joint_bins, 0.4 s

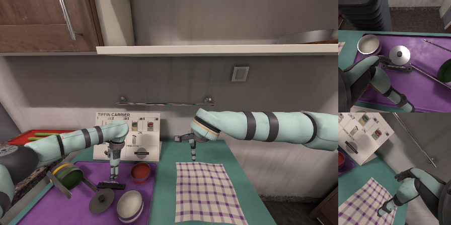R joints 107 54 -81 110 -139 94 -125, 526 -72 246, 0 0 -100, 100 0 0, 81, tips 13 -10 103, 18 89 104, 3 90 105. L joints 88 55 -82 74 136 -121 -52, 540 317 113, 19 63 -75, 68 47 56, 81, tips 13 25 94, 17 -103 95, 4 -104 97. Torso joints 223. Base. Camera 171 4 578, 90 4 -43, 4 -100 -1

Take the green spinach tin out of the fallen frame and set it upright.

128 128 128 128 128 128 128 255 128 128 128 128 128 128 128 128 128 131 130 106 141 110 102 130 255 128 128 128 128 128 128 128 128 128 128 128 128 128
